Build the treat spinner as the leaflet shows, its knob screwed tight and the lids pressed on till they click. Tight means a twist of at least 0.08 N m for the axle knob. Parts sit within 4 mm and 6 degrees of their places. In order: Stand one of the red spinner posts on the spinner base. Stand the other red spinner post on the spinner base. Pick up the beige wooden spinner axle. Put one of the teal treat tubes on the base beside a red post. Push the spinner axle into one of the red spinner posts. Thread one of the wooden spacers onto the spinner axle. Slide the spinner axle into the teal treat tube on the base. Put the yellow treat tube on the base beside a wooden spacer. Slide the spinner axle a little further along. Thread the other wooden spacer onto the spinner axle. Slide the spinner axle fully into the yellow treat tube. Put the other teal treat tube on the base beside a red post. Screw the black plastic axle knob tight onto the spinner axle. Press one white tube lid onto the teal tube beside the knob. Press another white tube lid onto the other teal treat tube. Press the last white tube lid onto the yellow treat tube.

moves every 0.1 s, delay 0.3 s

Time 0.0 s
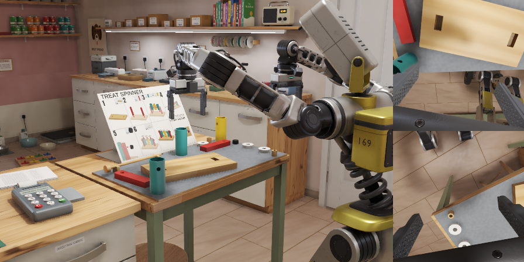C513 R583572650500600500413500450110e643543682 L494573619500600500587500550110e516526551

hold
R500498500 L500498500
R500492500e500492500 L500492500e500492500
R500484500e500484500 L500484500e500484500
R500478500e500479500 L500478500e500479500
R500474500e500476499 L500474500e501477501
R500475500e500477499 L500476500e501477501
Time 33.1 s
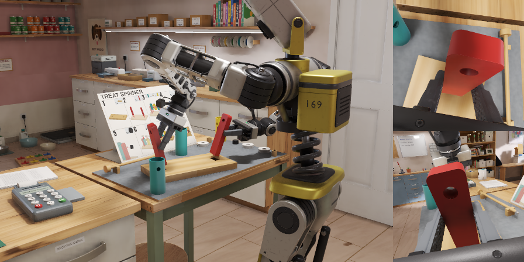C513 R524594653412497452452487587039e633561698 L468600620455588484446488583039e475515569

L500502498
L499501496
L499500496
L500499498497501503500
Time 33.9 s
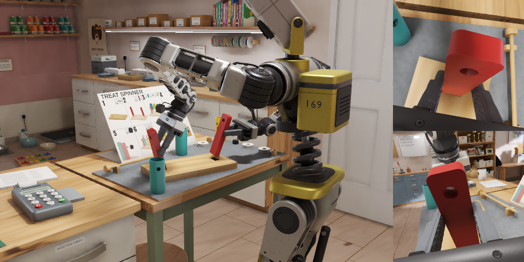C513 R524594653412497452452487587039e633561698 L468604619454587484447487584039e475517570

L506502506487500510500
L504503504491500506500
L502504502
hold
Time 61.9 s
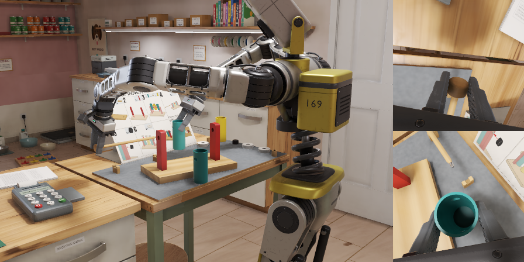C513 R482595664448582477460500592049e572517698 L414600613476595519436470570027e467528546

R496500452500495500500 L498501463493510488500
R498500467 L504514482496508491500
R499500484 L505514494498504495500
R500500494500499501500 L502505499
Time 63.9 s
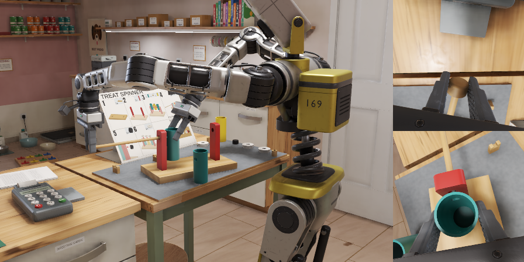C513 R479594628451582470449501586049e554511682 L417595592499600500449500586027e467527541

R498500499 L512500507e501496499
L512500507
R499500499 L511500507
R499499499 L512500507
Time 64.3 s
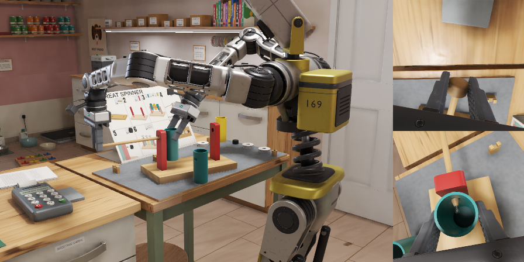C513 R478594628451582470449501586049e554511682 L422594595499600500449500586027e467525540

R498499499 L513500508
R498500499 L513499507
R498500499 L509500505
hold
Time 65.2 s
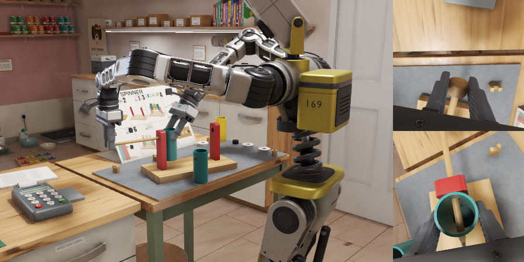C513 R477594627451582470449501586049e553512681 L430595600499600500449500586027e468523540

hold
hold
hold
R508487505
R517476513502500499500
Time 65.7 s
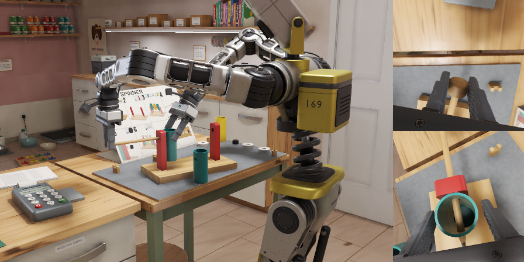C513 R477594627451582470449501586066e553512681 L430595600499600500449500586027e468523540

R523480531510498496500e525481512
R526494548518495491500e522485509
R525507560522493487500e516491507
R523516564523493486476
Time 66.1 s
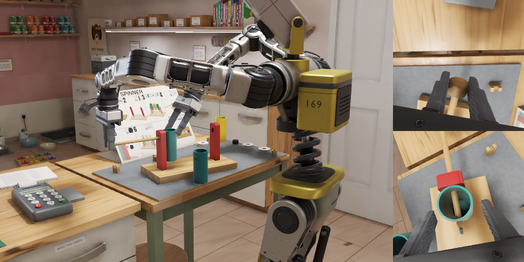C513 R481587631452583472449499586066e557509684 L430595600499600500449500586027e468523540

R521520565523493485500e504508508
R520521565522492484500e502518511
R520522566522492483500e500523512
R520523566521492482500e497526510
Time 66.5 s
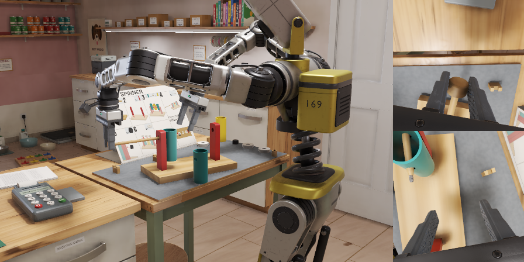C513 R491591656469595497439482577046e564504687 L430595600499600500449500586027e468523540

R519523565520492482500e496528509
R519523564520492481500e495531507
R519522564519493480500e493534505
R519522564518493479500e490532501
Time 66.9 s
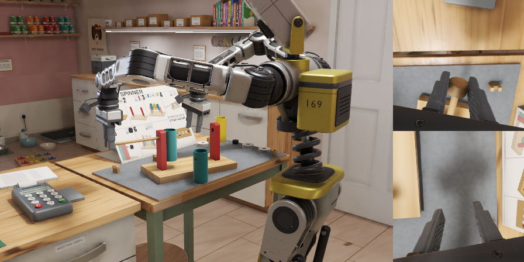C513 R499600684491597524426477563042e565513692 L430595600499600500449500586027e468523540

R519521564517494478500e489532498
R518520561516494478500e489538497
R514517548513495481500e489533495
R510513534510497486500e491525493 Le500501500
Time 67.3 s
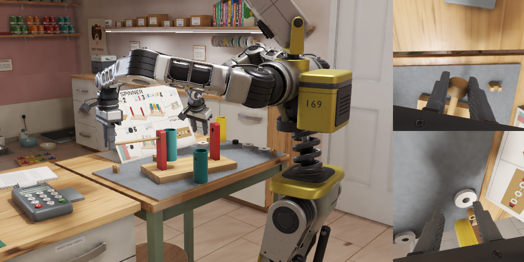C513 R506609711514586549414486549042e563526694 L430595600499600500449500586027e468523540

R505506518506498493500e495513496
Re498504499
hold
hold
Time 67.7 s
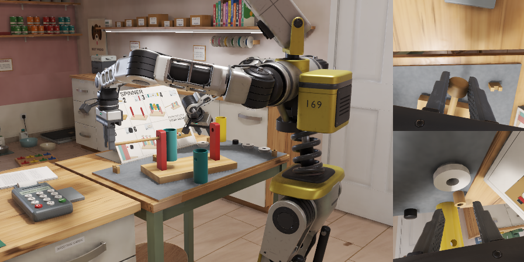C513 R512615729530571563410499543042e558539692 L430595600499600500449500586027e468523540

R502506505
R505512510500500499500
R508517515
R508519517
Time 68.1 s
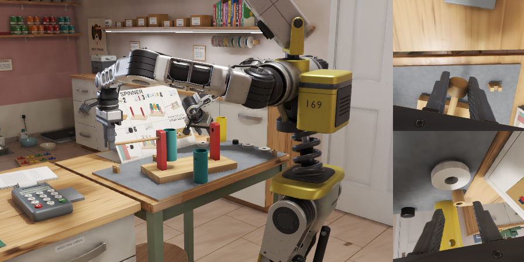C513 R512615730530571564409499542042e558540692 L430595600499600500449500586027e468523540

R507517515
R505511511e504511501
R502505505e504506501
Re502503501
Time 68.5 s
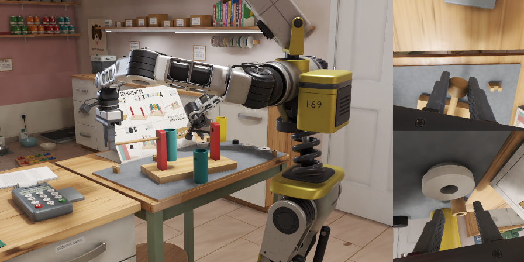C513 R515623736531570564410500543042e559545692 L430595600499600500449500586027e468523540

hold
R500500500500500500495
hold
hold
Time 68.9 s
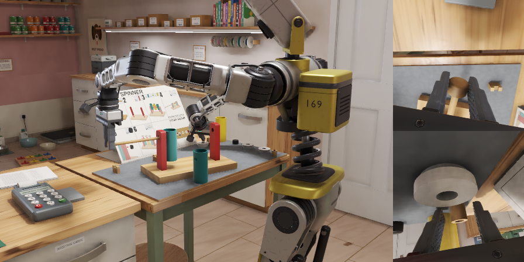C513 R516625738530570564410500543042e559548692 L430595600500600500449500586027e468523540

R500500500500500500495
hold
R500500500500500500495
hold
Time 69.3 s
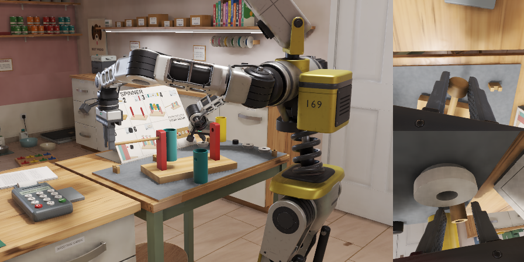C513 R516625739530570564410500543032e560548693 L430595600499600500449500586027e468523540

R500500500500500500495
hold
R500500500500500500495
hold
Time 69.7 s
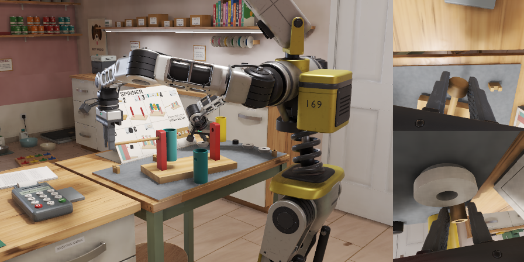C513 R516625739530570564410500543022e560548693 L430595600499600500449500586027e468523540

R500500500500500500495
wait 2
R499485497499500502500
R497471491496501506500
R493466473491503514500
R488469453487504521500
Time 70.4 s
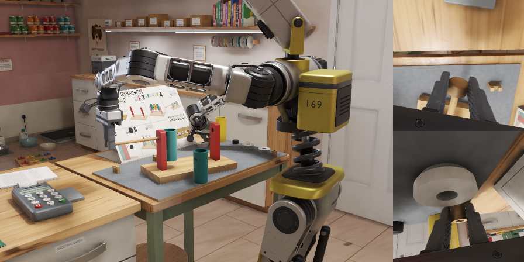C513 R516625739530570564410500543021e560548693 L430595600499600500449500586027e468523540

R485472442485505524500
R484475438483505524500
R483478436481506523500
R483479435480507522500
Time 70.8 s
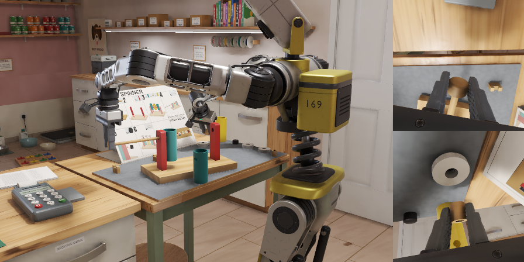C513 R513612727517582555412488546021e569537699 L430595600499600500449500586027e468523540

R483479435480507521500e515496505
R482480434479506520500e512498504
R482482433478506519500e508503503
R483484432476507518500e504509502
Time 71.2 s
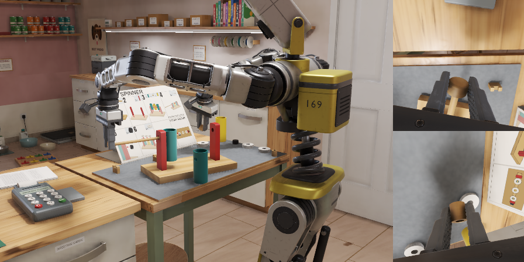C513 R506602700491595531423474558021e578532703 L430595600499600500449500586027e468523540

R483485432475507517500e501509501
R483486431475506517500
R483491430474505516500
R484497434474504514500
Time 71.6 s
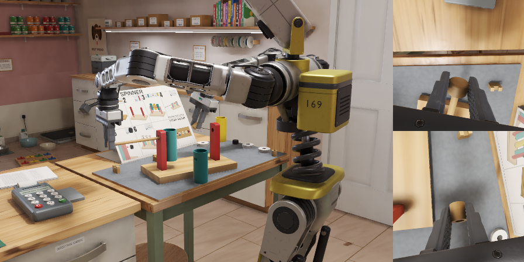C513 R499594672465594503437475573021e582533705 L430595600499600500449500586027e468523540

R488506451478503511500
R492513470484502508500
R497511487
R499505496
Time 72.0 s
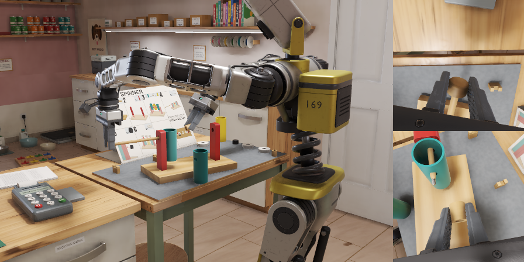C513 R493589644445580474447491584021e579540704 L430595600499600500449500586027e468523540

R500501499499500500500
R500501500
hold
hold
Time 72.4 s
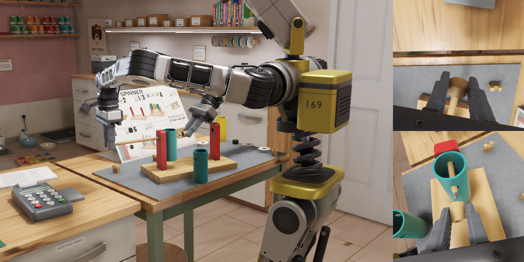C513 R491593636439571464449500586021e578547703 L430595600499600500449500586027e468523540

R498500500501500500500 L501500501
R496500499 L503499502
R494500497 L504499503
R494500496 L505500503
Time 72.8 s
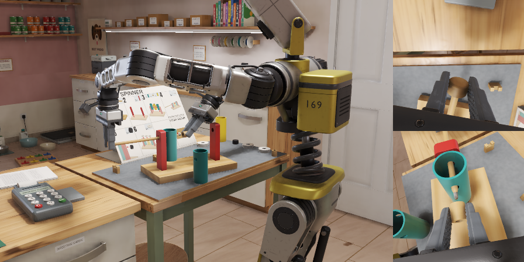C513 R491593636439571464449500586021e579547703 L430595600499600500449500586027e468523540

R493500496 L505500503501500499500
R493500496 L505500503
R493500495 L506500503
R493500495 L506500503
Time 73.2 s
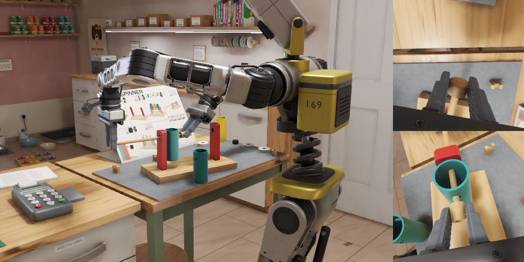C513 R489593634440571464449500586021e576548702 L432595601499600500449500586027e468523540

R495500497
L501500501500501500500
hold
hold
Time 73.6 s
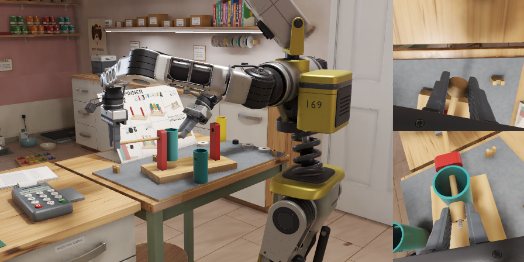C513 R486593632440571464449500586021e573548701 L434595602500600501449499586027e468523540

R500500500500500500517
hold
hold
hold
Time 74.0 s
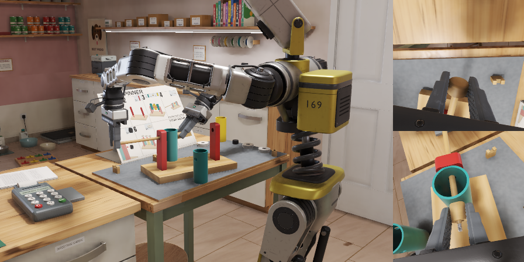C513 R486593632439571464449500586024e572548700 L435594602500600501450499586027e468523540

R509490507e509488505
R519481516501500498500e520483510
R525483534504499495500e529480512
R526492549507498492532
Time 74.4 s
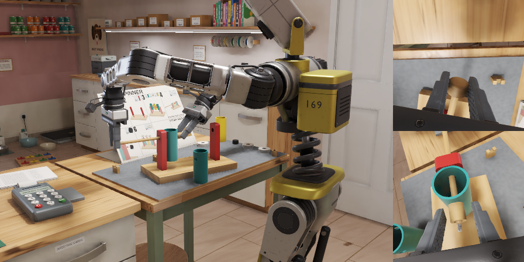C513 R486593633440571464449500586038e572548700 L435595602500600501450499586027e468523540

R525498557508498490500 L500500500
R524501559507498490500
R523502560507497490500
R523503561508497490500
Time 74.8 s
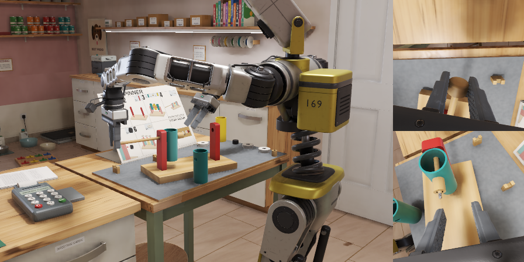C513 R496587649446578469448498585053e584540705 L435595602500600501450499586027e468522540

R522504561508497490500
R522505560507498490500e514494501 Le500500501
R521505560507498489500e508493500
R521505561507498489500e505495500
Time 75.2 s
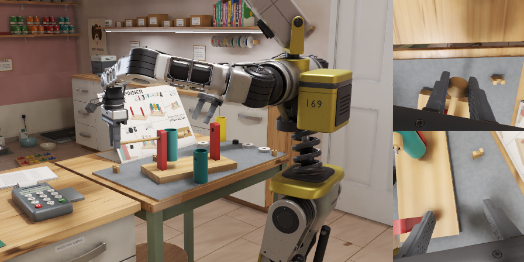C513 R506588675459588476444496583070e596538708 L435594602500600501450499586027e468522540

R521505561507497490500
R521506560507497490500
R521507560507497490500
R520506561507498489500
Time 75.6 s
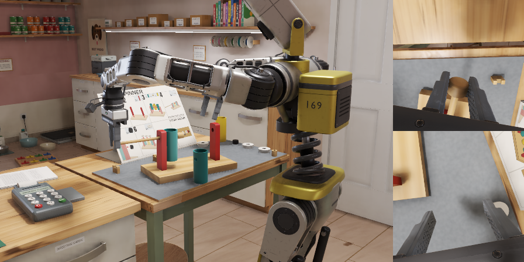C513 R514590701473595484441497580070e601536708 L434594602500600500450499586027e468523540

R521506561508498489500
R520506558507497490500
R516505547506497492500
R510504533505498494500
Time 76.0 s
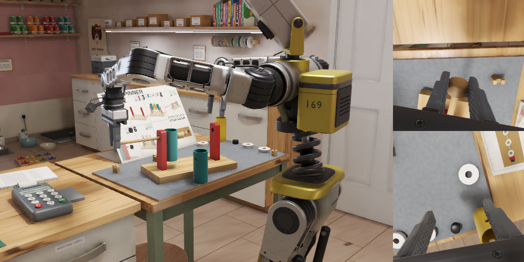C513 R523592727488599493437498578070e599535708 L435594602500600501450499586027e468522540

R505502517503500496500
hold
R500500501501500500500
hold
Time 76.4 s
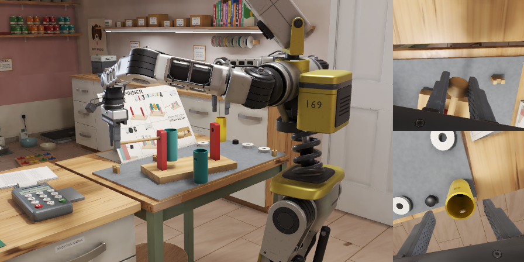C513 R529594744499600499434500575070e592536707 L435594602500600501450500586027e468522540

R499501500
R499508500
R499516499
R500524500
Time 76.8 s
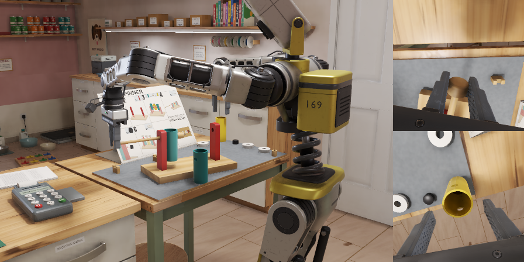C513 R529594745500600500434500576070e591536707 L435594602500600501450499586027e468522540

R500528500
R500524500
R500516500e499503499
R500508500
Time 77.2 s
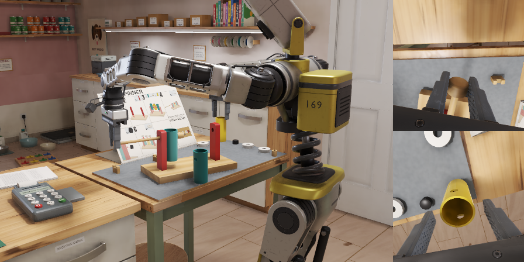C513 R529602745500600500434500576070e590538707 L435594602500600501450499586027e468522540

hold
hold
R500500500500500500495
hold
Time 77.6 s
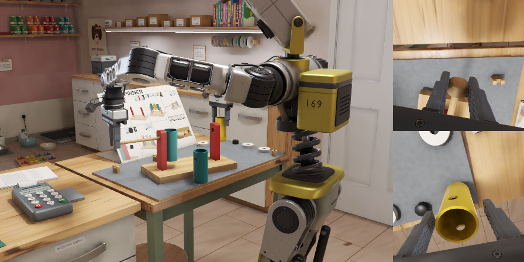C513 R529608745500600500434500576070e589540707 L435594602500600501450499586027e468522540

hold
R500500500500500500495
hold
R500500500500500500495
